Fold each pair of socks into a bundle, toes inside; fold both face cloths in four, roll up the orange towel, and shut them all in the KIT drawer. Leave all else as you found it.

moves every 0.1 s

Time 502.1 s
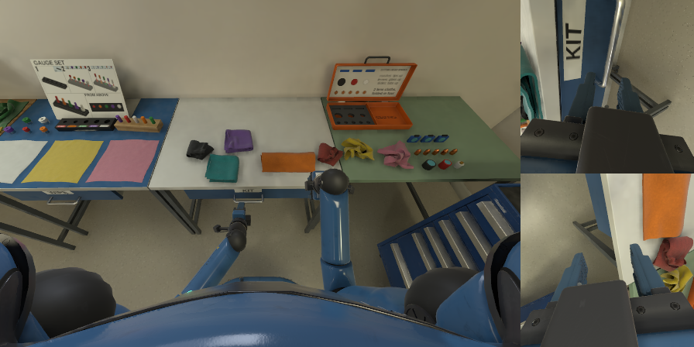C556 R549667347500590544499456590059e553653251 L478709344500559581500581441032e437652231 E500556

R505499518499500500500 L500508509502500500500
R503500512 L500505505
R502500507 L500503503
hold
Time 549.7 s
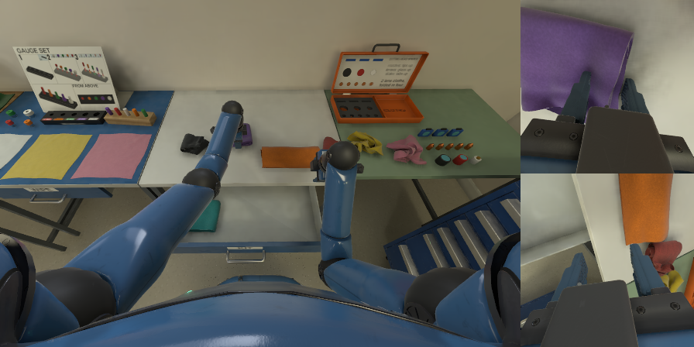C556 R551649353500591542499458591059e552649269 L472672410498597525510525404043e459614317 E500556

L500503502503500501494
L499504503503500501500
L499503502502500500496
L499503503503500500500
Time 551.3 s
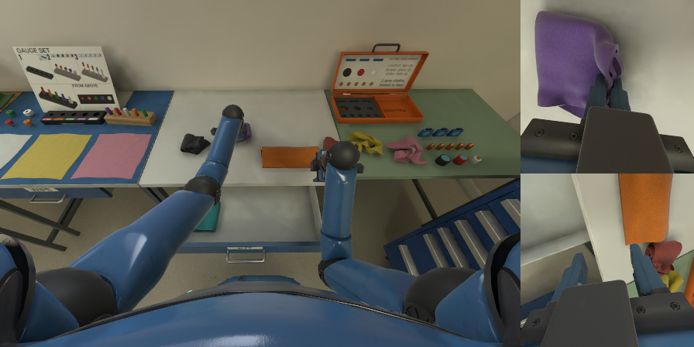C556 R551649353500591542499458591059e552649269 L472671414496592538510538408009e459619314 E500556

L500502500500500500495
hold
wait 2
L499502499
L499501498
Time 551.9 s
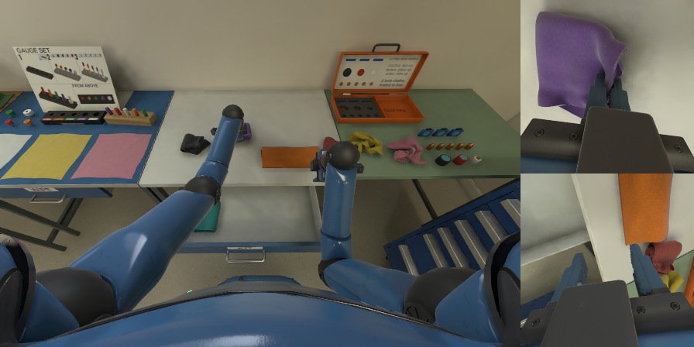C556 R551649353500591542499458591059e552649269 L472671414496592538510538408009e459619314 E500556

L499500496501500500500
L500499494502500501500
L500497493503501501500
L500497491503501500500
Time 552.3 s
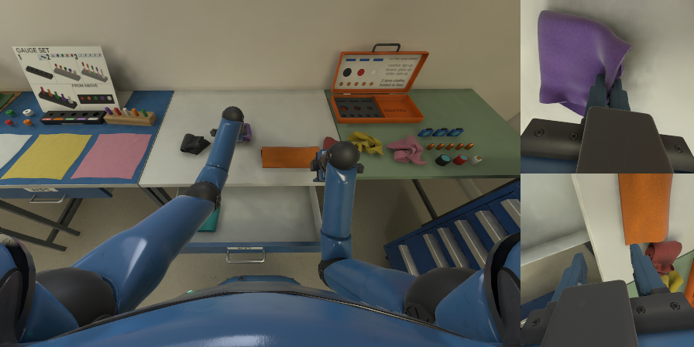C556 R551649353500591542499458591059e552649269 L472670412496591541509541409009e458623310 E500556

L500497489502501500500
L500498488502501501500
L500499486502502500500
L501499483501502500500
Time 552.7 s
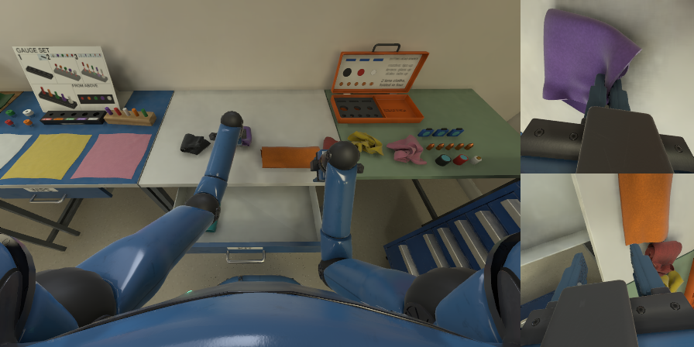C556 R551649353500591542499458591059e552649269 L472669407497590543507544410009e458629304 E500556

L500499481
L500499480501502500500
L500499479
L500500478500502500500
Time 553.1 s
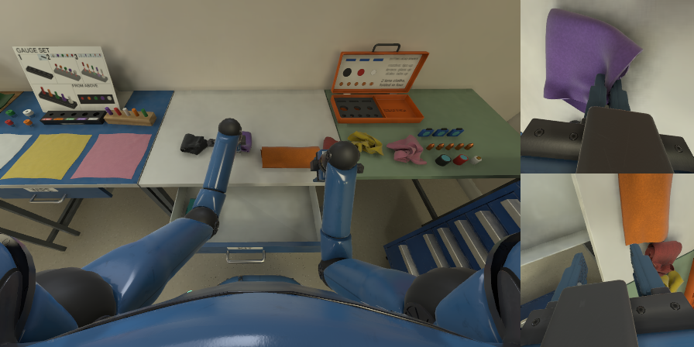C556 R551649353500591542499458591059e552649269 L472668398498590544506544411009e457636296 E500556

L499500478500502501500
L499500478501502501500
L500500478501502500500
L500500478501502500500
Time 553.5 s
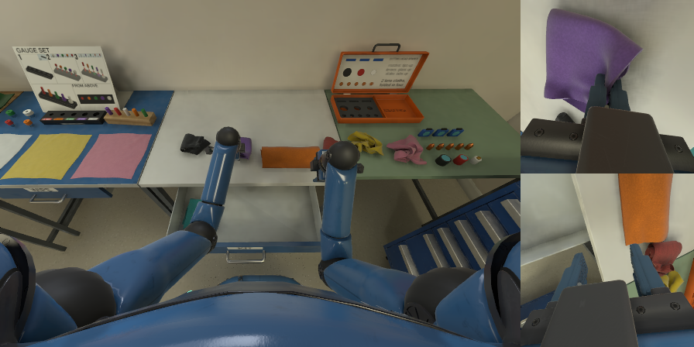C556 R551649353500591542499458591059e552649269 L472668388499589545503545411009e455641287 E500556

L500500478500502500500
L500500478500502500500
L500500478
L500500478
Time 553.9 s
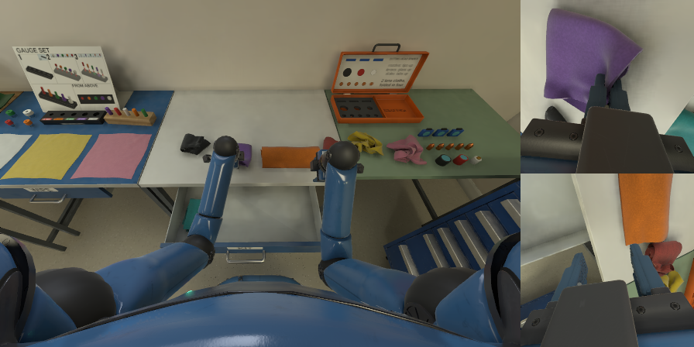C556 R551649353500591542499458591059e552649269 L472668378500589545501545411009e454645279 E500556

L500500478
L500500478
L500500478
L501500478
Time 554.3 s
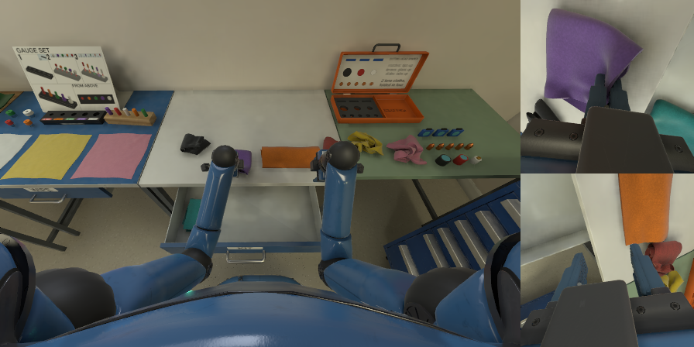C556 R551649353500591542499458591059e552649269 L472668368500589545501545411009e453648271 E500556

L501501478
L501501480
L500500488
hold
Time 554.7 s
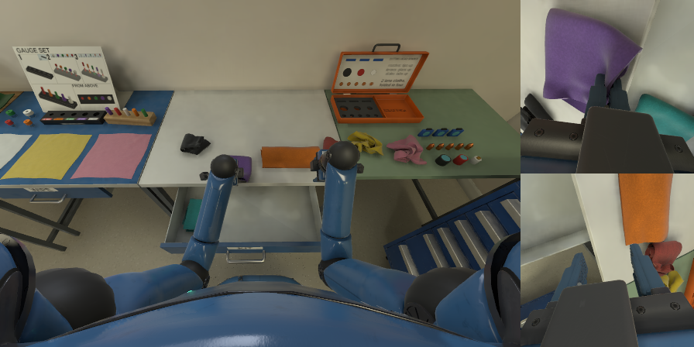C556 R551649353500591542499458591059e552649269 L472669360500589545501545411009e451650264 E500556

hold
hold
hold
L500500491
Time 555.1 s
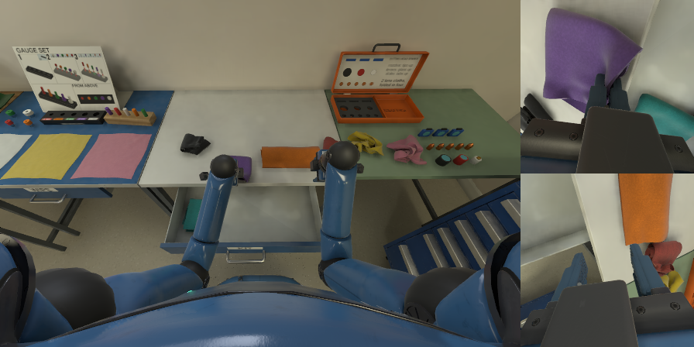C556 R551649353500591542499458591059e552649269 L472669360500589545501545411009e451650264 E500556

L501501481
L501503478
L502505478
L502508479499501500500
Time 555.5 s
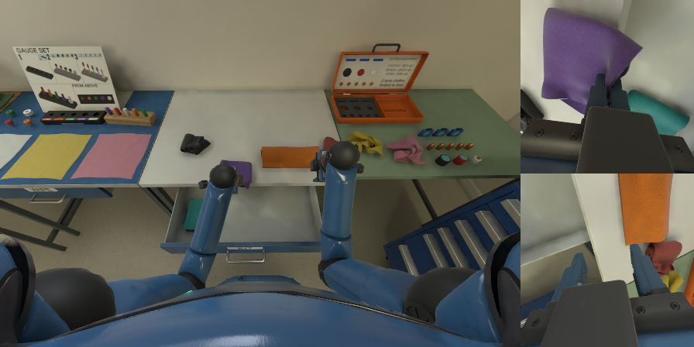C556 R551649353500591542499458591059e552649269 L472669353500589545501545411009e449652256 E500556

L502510480
L503512481
L503513482499500500500
L502514484
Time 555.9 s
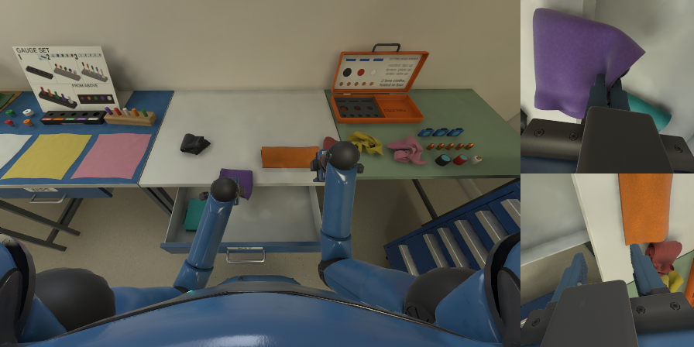C556 R551649353500591542499458591059e552649269 L474675343500590544501544410008e447653248 E500556

L502515487499500501500
L502518488498500501500
L502520489498501500500
L502520490
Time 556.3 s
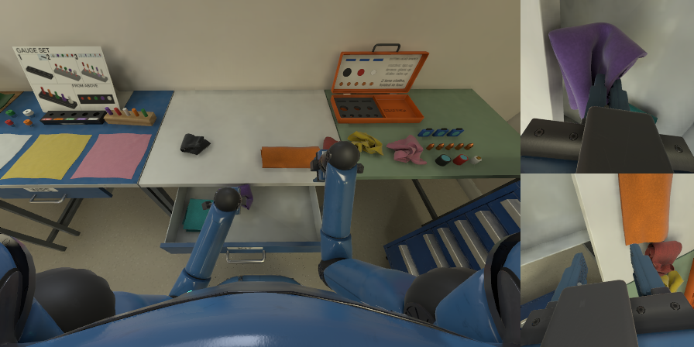C556 R551649353500591542499458591059e552649269 L475683337500591542501542409008e444653242 E500556

L502520490499500500500
L501521491498500500500
L501521493498501500500
L501520492497501500500
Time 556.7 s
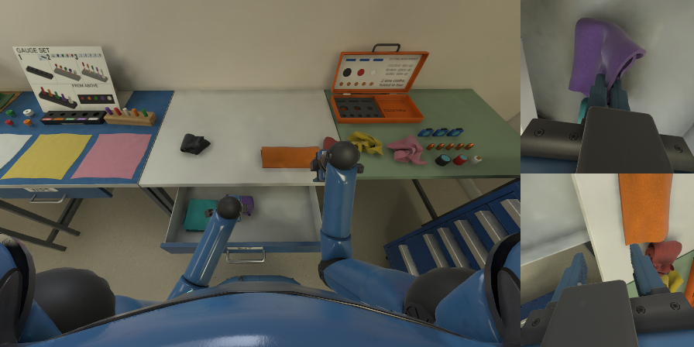C556 R551649353500591542499458591059e552649269 L475692334500592539501539408008e443653239 E500556

L501519491497500500500
L501516490497500500500
L501513488496501500500
L501510487495501500500
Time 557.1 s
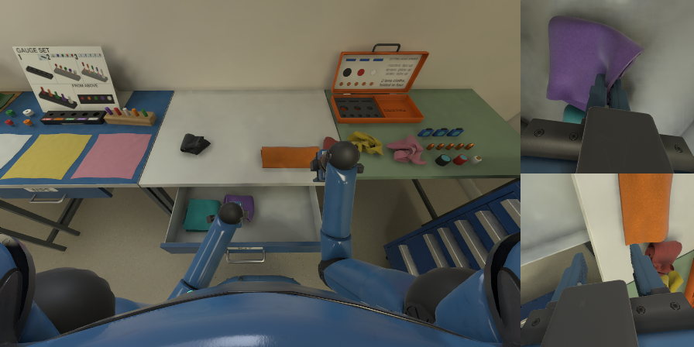C556 R551649353500591542499458591059e552649269 L476700329500594535500535406008e442652237 E500556

L500508487496500500500
L500505488497500500500
L500504489497500500500
L500503491497500500500
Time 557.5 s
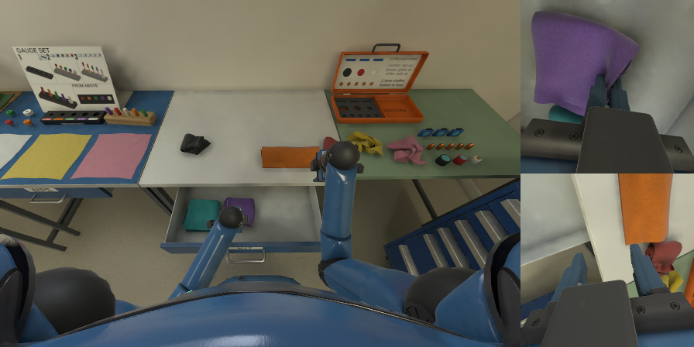C556 R551649353500591542499458591059e552649269 L476702324500595530501530405008e440652234 E500556

L500502493497500500500
L500501495
L500501497
L500501498
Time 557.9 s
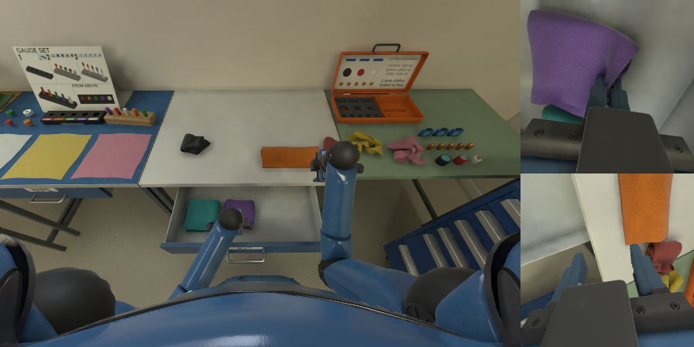C556 R551649353500591542499458591059e552649269 L476703322500596529501529404008e440652234 E500556

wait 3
L500501500499500500507
hold
L500500500499500501510
L500500500499500501508
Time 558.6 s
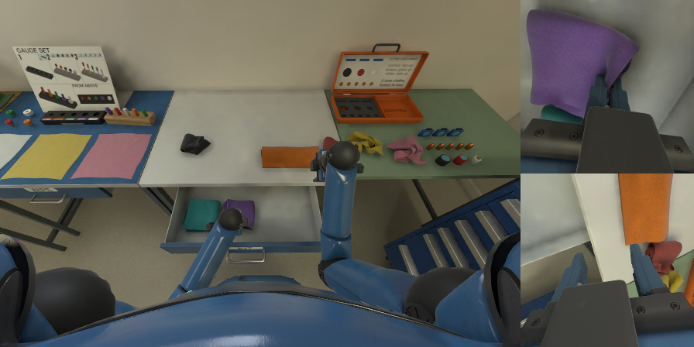C556 R551649353500591542499458591059e552649269 L476703321500596528501528404008e440652234 E500556

hold
hold
L500500501500500500497
hold
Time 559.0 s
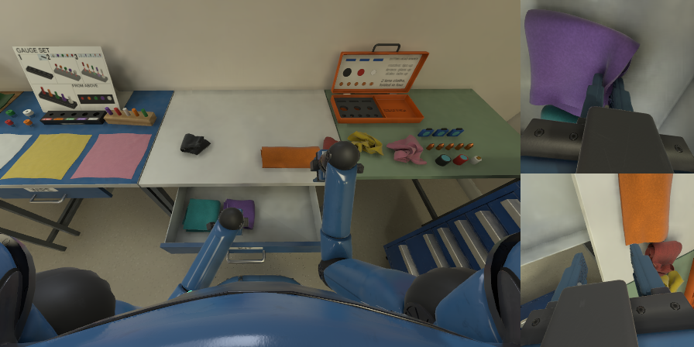C556 R551649353500591542499458591059e552649269 L476703322499596528501528404014e440652234 E500556

L500500500500500500512
hold
L500499500
hold
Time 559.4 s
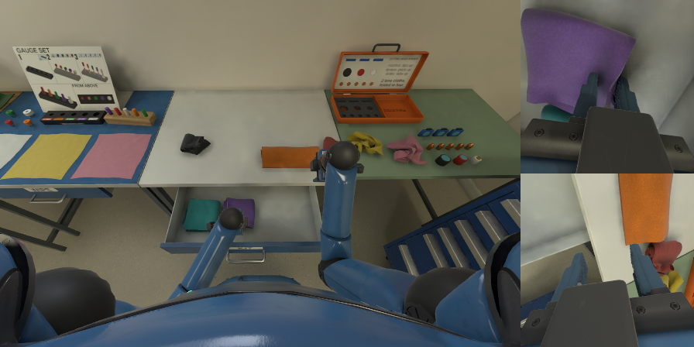C556 R551649353500591542499458591059e552649269 L476703322499596528501528404026e440652234 E500556

L500500500500500500506
hold
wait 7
L500500501
hold
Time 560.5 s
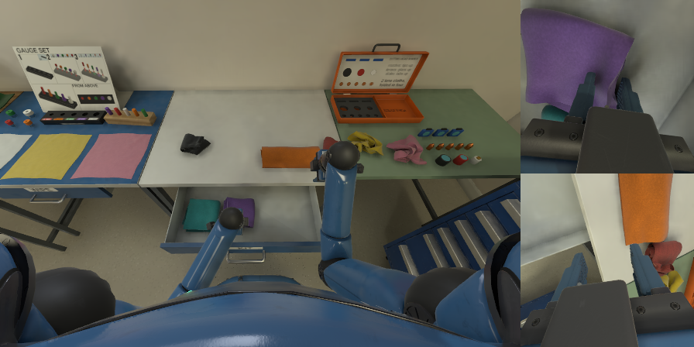C556 R551649353500591542499458591059e552649269 L476703322499596528501528404032e440652234 E500556

hold
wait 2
L500497499498500500500
L500495498496501500500
L500493497494501500500
